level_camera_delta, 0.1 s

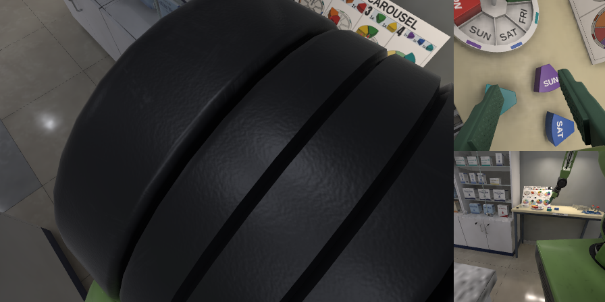R 225 694 353, 13 82 56, 77 -44 47, 64. Base. Camera 1596, -3 90 44, 100 3 0

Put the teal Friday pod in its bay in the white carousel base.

R503506477506500520500 B500500500
